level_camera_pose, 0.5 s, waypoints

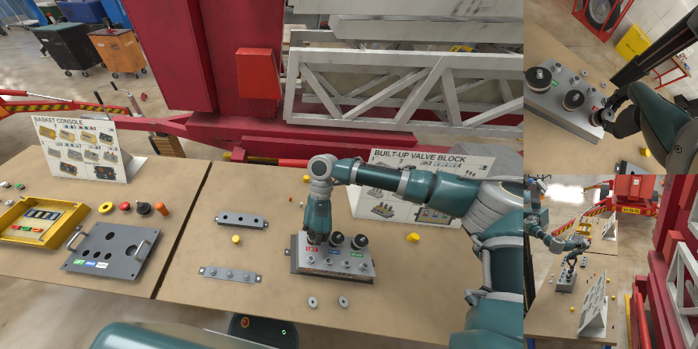R 175 547 228, 0 100 1, -10 1 -99, 20, tips 14 28 124, 23 63 125, 6 63 125, -10 40 60, -21 39 54. Base. Camera 697, 0 76 65, 100 0 0
R544637307500600501490501401020t500500500i500500500m500500500r500500500l500500500 B500500500

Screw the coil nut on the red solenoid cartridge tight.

R544637307499600501407500462004t503514496i499494498m499494498r500502496l500501498
